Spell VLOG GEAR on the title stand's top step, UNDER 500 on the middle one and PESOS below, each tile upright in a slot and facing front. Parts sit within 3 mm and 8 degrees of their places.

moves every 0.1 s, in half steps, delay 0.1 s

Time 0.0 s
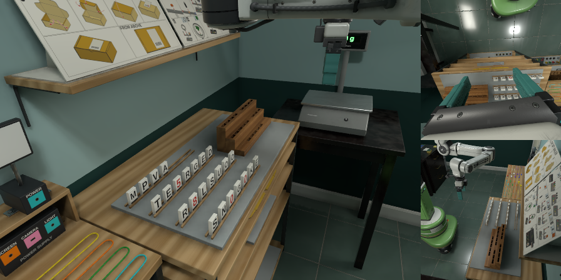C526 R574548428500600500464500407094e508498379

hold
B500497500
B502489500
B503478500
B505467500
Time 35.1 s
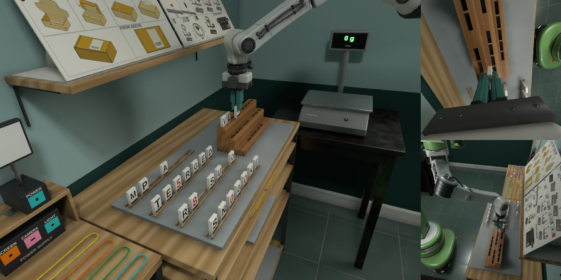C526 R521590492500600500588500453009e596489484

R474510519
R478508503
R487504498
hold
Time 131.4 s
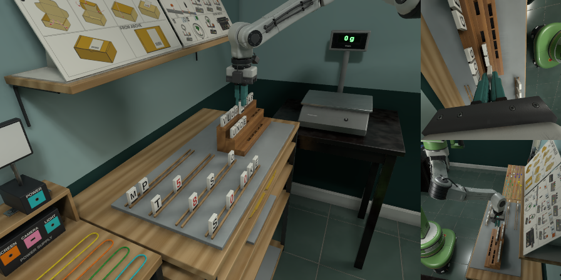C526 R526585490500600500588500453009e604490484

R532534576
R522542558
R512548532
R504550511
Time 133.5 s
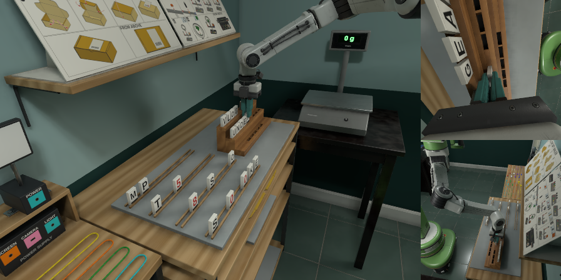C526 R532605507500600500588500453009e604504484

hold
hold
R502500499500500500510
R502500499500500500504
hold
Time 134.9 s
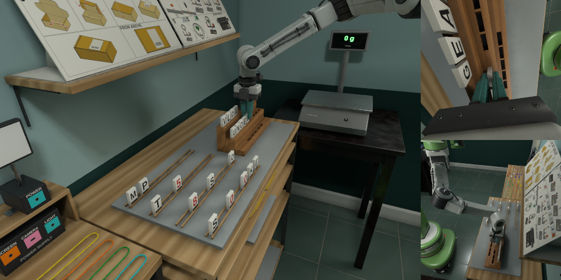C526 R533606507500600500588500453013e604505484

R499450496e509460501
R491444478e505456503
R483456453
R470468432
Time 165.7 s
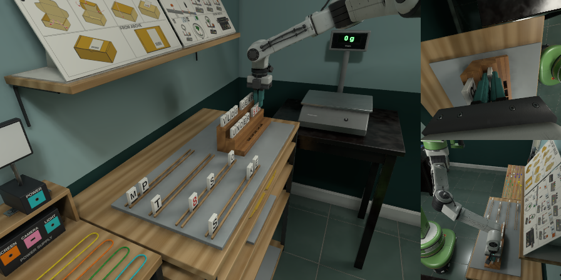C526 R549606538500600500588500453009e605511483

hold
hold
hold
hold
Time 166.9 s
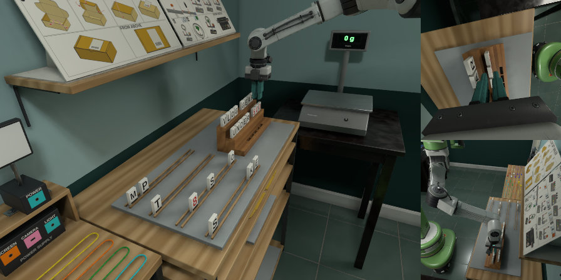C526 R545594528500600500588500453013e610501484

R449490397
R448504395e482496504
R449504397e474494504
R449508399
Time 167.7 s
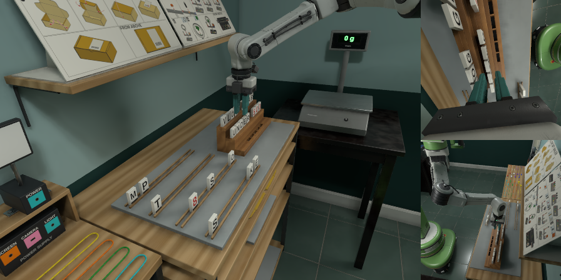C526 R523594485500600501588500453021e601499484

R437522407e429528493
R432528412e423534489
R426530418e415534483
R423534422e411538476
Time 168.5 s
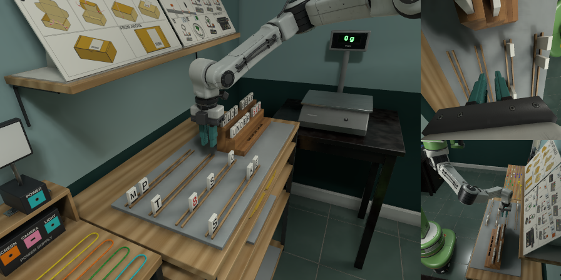C526 R493606450501600500588500453021e567513477

R411524432e413532444
R408516435e413524437
R407510437e413518431
R403502438e418510425
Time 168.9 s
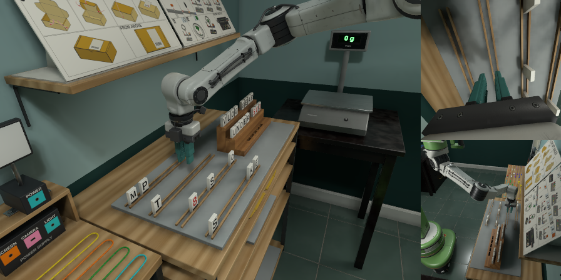C526 R474612436501600500588499453021e548520465

R405500440e420510418
R411500444e427508416
R420498454e439508419
R444498467e457504438
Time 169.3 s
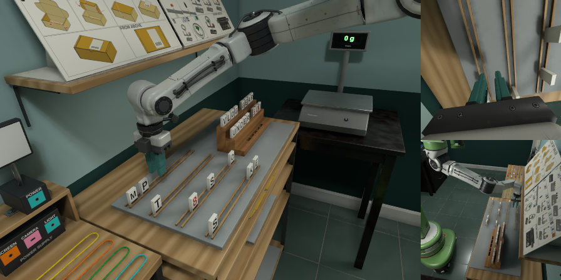C526 R454612423501600500588499453021e530522447

R469498481
R487500493
R496500499
hold
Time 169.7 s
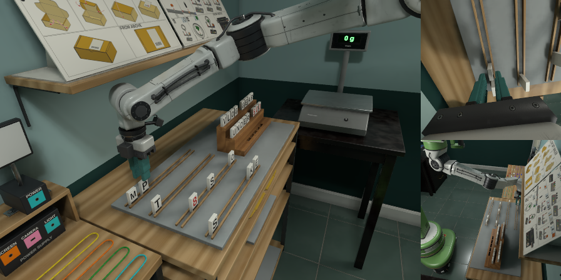C526 R446612419500600500588500453021e524522438

hold
hold
hold
R500514500
R500528500
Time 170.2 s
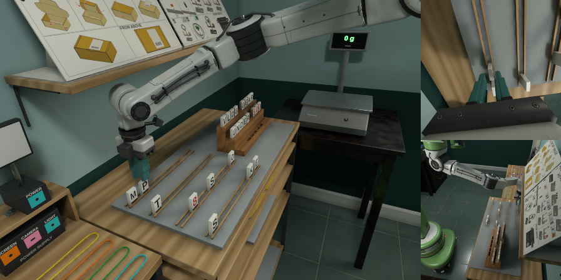C526 R446612418500600500588500453021e524523438

R502532499
R500520500
R501510502
hold
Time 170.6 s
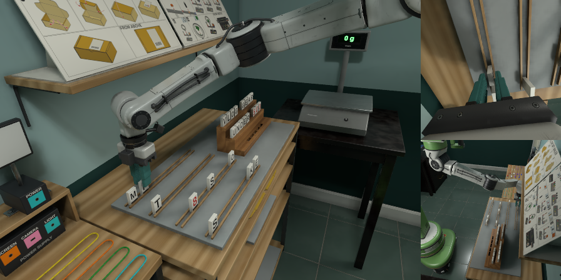C526 R446618418500600500588500453021e524526435

R500500500
R500500500500500500479
hold
R500498500
hold
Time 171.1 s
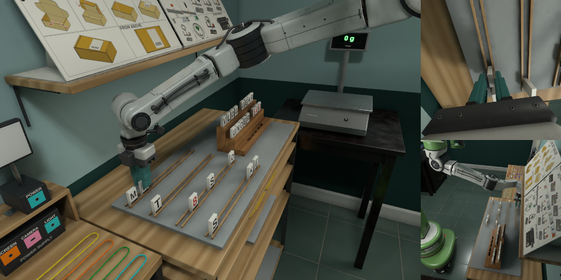C526 R446618419500600500588500453021e524527435

hold
hold
hold
hold
R500480500
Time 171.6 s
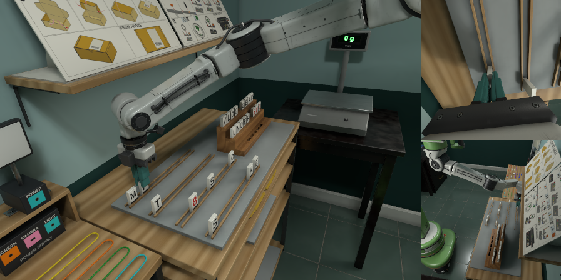C526 R446618418500600500588500453009e524527435

R503462501501500502500
R515468508505500509500
R533488513509500516500e540482567
R550500518508500518500e553488575
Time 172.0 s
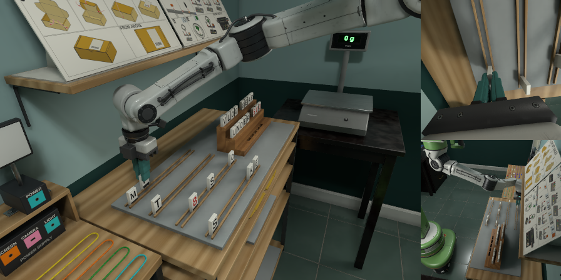C526 R448613419496600503588505453009e526524440

R562502524504500513500e558494572
R569496533502500508500e559492567
R571484540
R570466549
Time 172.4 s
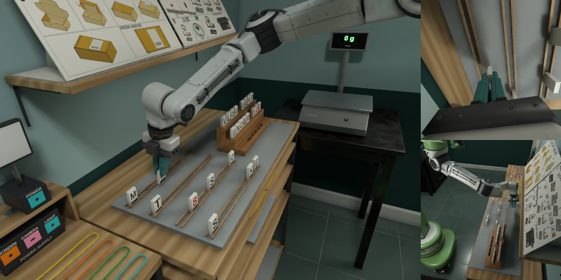C526 R461613425487599507587515454009e537521456

R571454557
R574450563
R581454563e579458557
R587462563e586458553
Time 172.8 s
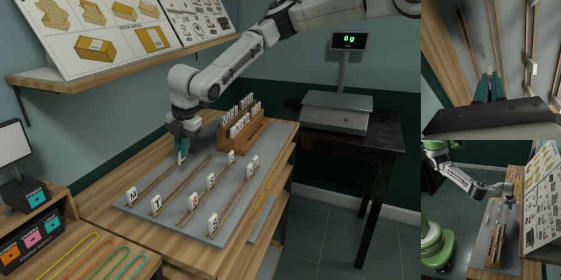C526 R476603437487599507587515454009e553515469

R591470563e590460547
R593478563
R595486562
R595494562
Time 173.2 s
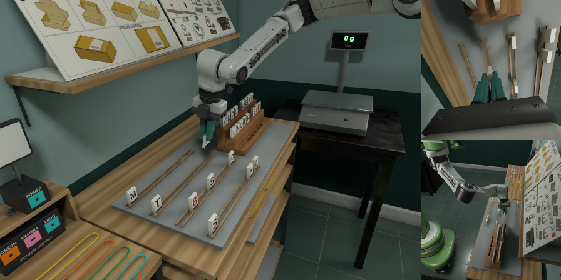C526 R496598450487599507587515454009e572507479

R594502565499500498500
R590508566498500494500
R586516567495500491500e571474507
R576524568494500489500
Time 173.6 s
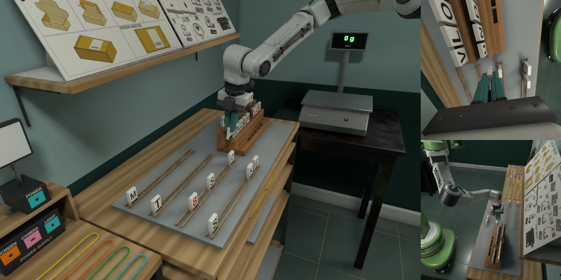C526 R515598464489599505588512454009e593504484

R566528569494500487500
R555534567494500487500
R543536564494500489500
R532534555
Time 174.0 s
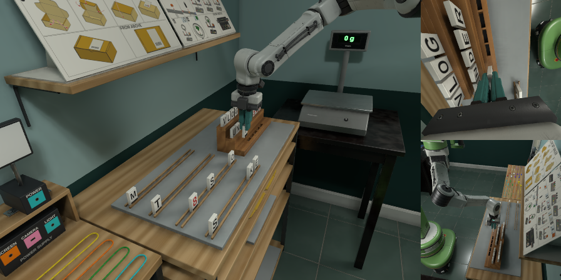C526 R528605478498600501588502453009e602501484

R521530546
R513522529
R505512517
R501504508
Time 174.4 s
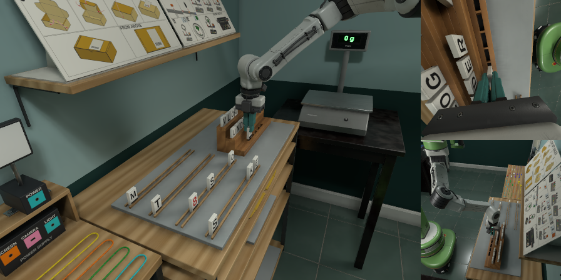C526 R532611487499600500589500453009e604504484

hold
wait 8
R499500498
hold
hold
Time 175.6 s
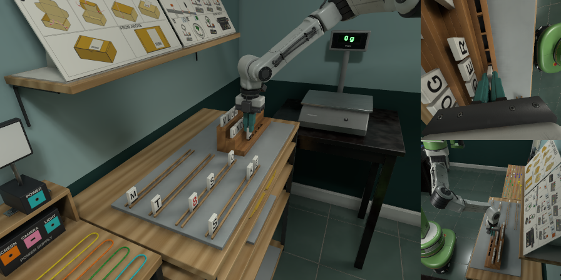C526 R532611487499600500588501453009e604505484

hold
R502502499
R502506499
R500510500
R500510500
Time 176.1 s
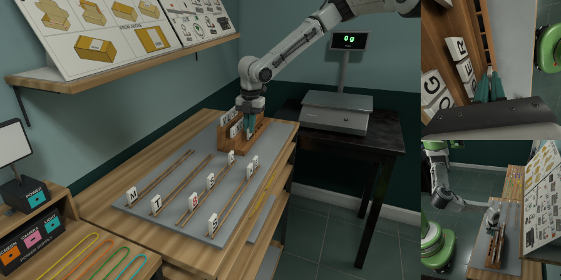C526 R532612487499600500588501453009e604505484

R500510500
R500510500
R500514500e492504501
R500510500499500498500
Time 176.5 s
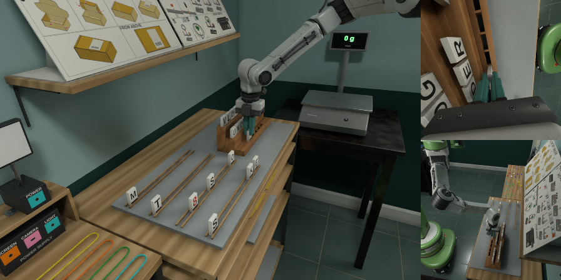C526 R532614487499600500588501453009e604507484

hold
R500500500
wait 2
R502500499500500500510
R502500499500500500504
hold
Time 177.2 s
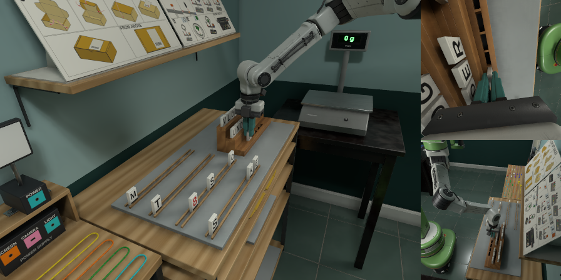C526 R532615487500600500588500453009e602507484

R499500498
hold
hold
R500500500
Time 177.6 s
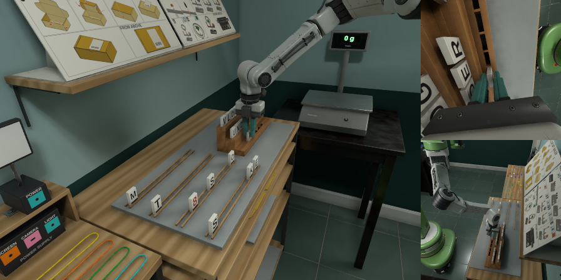C526 R532616487500600500588500453013e602507484

hold
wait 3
R500474500
R501450497
R502450479
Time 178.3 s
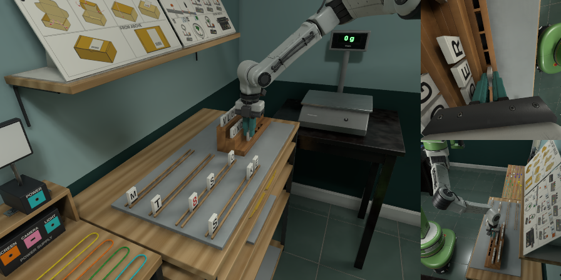C526 R532614487500600500588500453013e603506484

R501464456
R500482433
R500492420500500500508
R498504408e489516499
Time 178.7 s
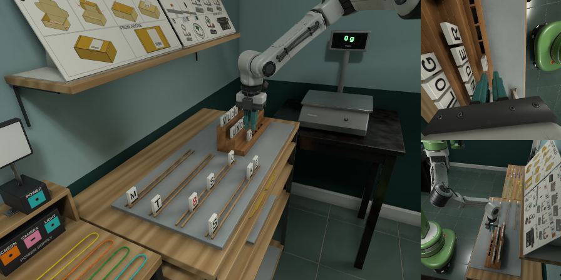C526 R533606479500600500588500453013e605501484

R499512404e483520499
R497518404
R496520409
R498518419
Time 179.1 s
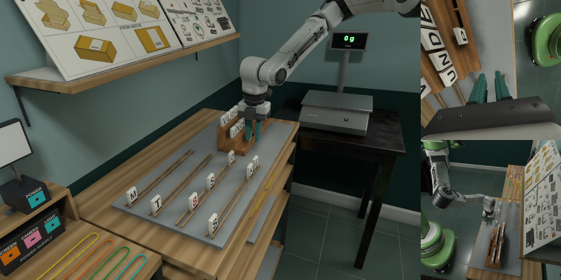C526 R532608459500600500588500453021e602506484

R498518434
R498514454
R500508473
hold
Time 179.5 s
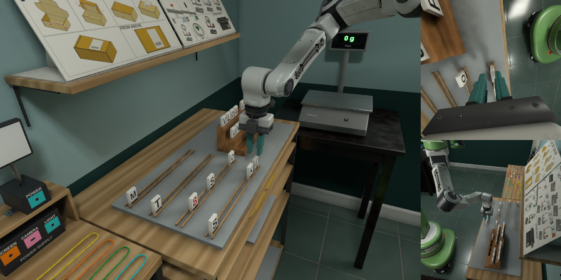C526 R532612445500600500588500453021e598513483

hold
R500500500
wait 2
R500516500
R500532500
